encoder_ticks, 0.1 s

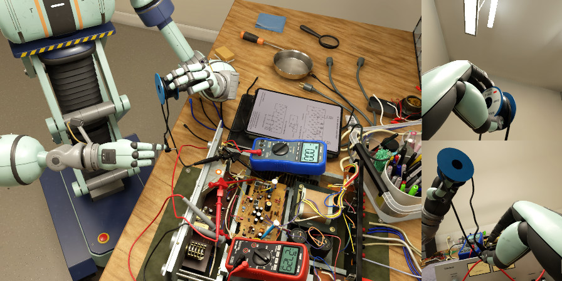R joints 46 33 -67 106 -166 2 -96, 516 90 184, 1 93 -37, 76 24 60, 8, tips 15 30 124, 16 63 125, 6 44 74, -10 40 66. L joints 17 24 -3 111 134 -44 -38, 496 134 343, 6 -100 4, -49 -6 -87, 37, tips 15 -20 123, 24 -73 125, 5 -71 125, -10 -43 56. Torso joints 371. Camera 1066 -112 879, -55 35 -75, 49 87 5
2575,2421,1286,3252,163,2073,961,8,15,30,124,16,63,125,6,44,74,-10,40,66,2242,2325,2018,3309,3577,1552,1619,37,15,-20,123,24,-73,125,5,-71,125,-10,-43,56,371

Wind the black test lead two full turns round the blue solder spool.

2570,2401,1287,3241,162,2080,951,10,15,28,125,15,65,126,7,44,75,-10,40,66,2243,2326,2018,3310,3577,1553,1620,22,18,-45,117,22,-60,123,6,-61,122,-10,-42,56,371
